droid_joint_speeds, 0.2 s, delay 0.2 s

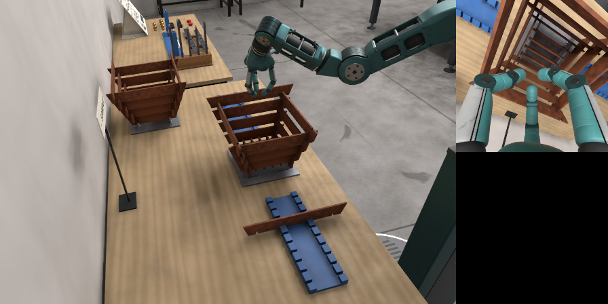R joints -63 49 69 -36 -94 -127, 399 471 286, 3 1 -100, -100 1 -3, 22, tips 0 -20 152, 17 10 153, -17 10 152. Torso joints 748. Base. Camera -595 817 851, 77 -17 -62, -26 -97 -5

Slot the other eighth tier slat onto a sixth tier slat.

[-0.50, -0.25, 0.37, -0.21, -0.42, 0.26, 0.84, 0.000, 0.000, 0.000, 0.000, 0.000, 0.000, 0.000, 0.000, 0.000, 0.000, 0.000, 0.000, 0.00]
